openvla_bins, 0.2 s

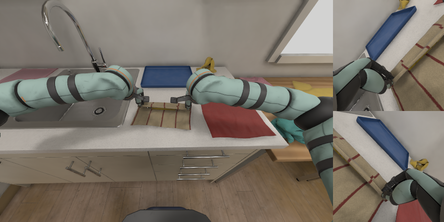R 94 -14 486, 0 68 73, 8 -73 68, 0, tips 13 39 103, 18 46 105, 3 43 104. L -115 -25 496, 0 68 73, -9 73 -68, 0, tips 11 -43 100, 18 -48 106, 2 -47 104. Base. Head 0 35. Camera 1294, 0 -68 -73

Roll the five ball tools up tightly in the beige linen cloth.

127 131 128 128 128 128 0 128 128 128 128 128 128 128 128 128 128 132 128 128 128 128 0 128 128 128 128 128 128 128 128 128 128 128 128 128 128
